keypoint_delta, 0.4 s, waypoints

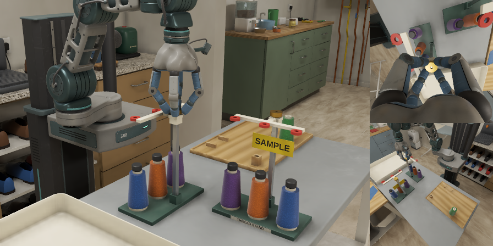R -18 315 1024, 0 100 0, -8 0 -100, 24, tips 0 -21 157, 21 0 157, 0 22 157, -21 0 158. Base. Camera 1398, 0 33 94, 100 -1 0

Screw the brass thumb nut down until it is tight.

R499500499502500504500500495t500497500i503500500m500503500r497500500
